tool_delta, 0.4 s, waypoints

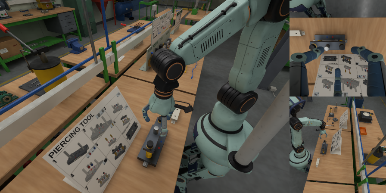R 73 431 335, 2 100 -1, -80 1 -60, 79, tips 0 -48 147, 41 24 146, -41 24 147. Base. Camera 704, 2 66 75, 100 -4 0

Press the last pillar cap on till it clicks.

done
